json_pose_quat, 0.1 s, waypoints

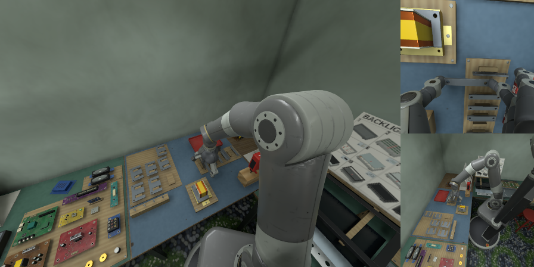R 467 216 57, 3 1 -100, 80 59 3, 89, tips 0 -58 176, 30 104 172, 0 55 178, -30 107 171. Base. Camera 22 173 735, 72 14 -68, 20 -98 0
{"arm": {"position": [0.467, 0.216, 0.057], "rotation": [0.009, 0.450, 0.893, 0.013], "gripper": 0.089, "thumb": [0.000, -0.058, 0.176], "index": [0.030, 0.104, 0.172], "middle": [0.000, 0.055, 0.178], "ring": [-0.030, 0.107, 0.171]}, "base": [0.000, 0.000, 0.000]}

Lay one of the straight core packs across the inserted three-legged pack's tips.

{"arm": {"position": [0.415, 0.204, 0.073], "rotation": [0.007, 0.451, 0.893, 0.010], "gripper": 0.075, "thumb": [0.000, -0.034, 0.174], "index": [0.030, 0.100, 0.174], "middle": [0.000, 0.020, 0.173], "ring": [-0.030, 0.109, 0.170]}}
